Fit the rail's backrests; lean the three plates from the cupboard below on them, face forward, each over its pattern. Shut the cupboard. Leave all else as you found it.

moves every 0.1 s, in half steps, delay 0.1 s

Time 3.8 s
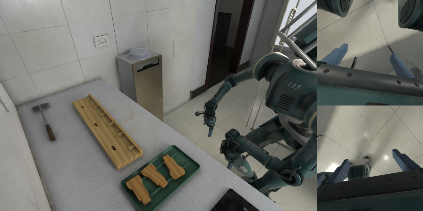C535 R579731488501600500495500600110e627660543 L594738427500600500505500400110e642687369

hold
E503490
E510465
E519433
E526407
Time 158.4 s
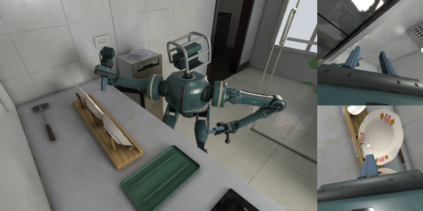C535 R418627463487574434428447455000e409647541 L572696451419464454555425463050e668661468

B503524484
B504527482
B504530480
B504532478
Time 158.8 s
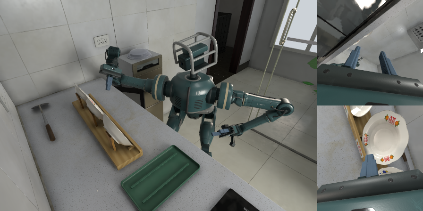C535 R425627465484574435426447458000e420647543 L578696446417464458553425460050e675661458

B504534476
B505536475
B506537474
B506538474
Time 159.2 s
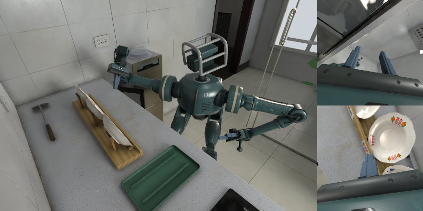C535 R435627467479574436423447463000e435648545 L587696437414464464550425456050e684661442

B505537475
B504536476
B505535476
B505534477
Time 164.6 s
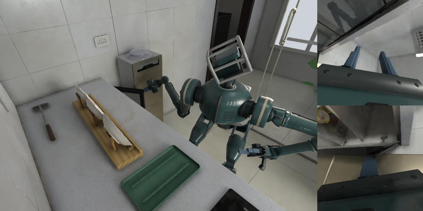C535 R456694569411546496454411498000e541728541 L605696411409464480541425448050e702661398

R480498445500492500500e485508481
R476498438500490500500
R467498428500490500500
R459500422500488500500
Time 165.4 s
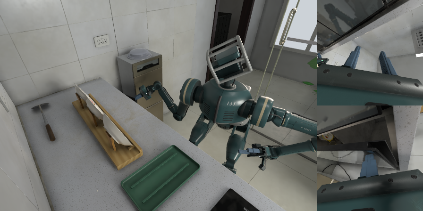C535 R442694540413546483455411491000e532730534 L605696411409464480541425448050e701661398

R476500469500496500500
R479500476500496500500
R478500479500494500500
R478500477
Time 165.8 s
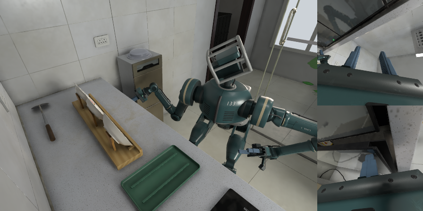C535 R435694532413546480455411490000e528729534 L605696411409464480541425448050e701661398

R478500477500496502500
R478500477500496502500
R483500482500496500540e482498492
R507496504500498500540
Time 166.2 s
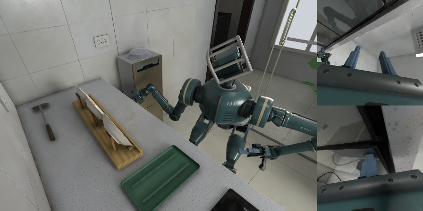C535 R430694527414545477456411488000e524728533 L605696411409464480541425448050e701661398

R532494527500500500540
R548492541500500500538
R553492544
R550492543e527502510
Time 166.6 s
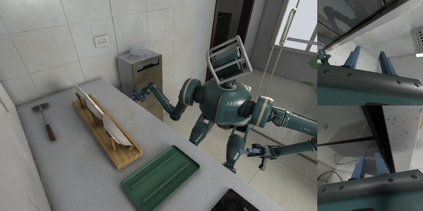C535 R436693531414545476456411488030e527729535 L605696411409464480541425448050e702661398

R542494537
R524496521
hold
hold
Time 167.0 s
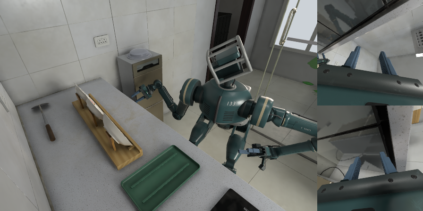C535 R444692539414545476457411488050e532729537 L605696411409464480541425448050e702661398

R500500500
hold
hold
hold
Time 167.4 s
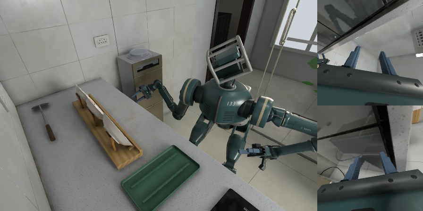C535 R444692539414545476456411488050e532729537 L605696411409464480541425448050e702661398

hold
hold
hold
hold
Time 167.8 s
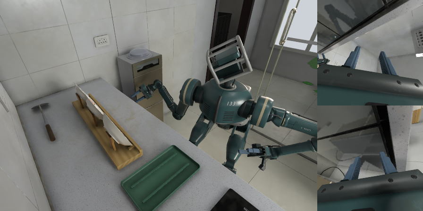C535 R444692539414545476456411488050e532729537 L605696411409464480541425448050e702661398

done
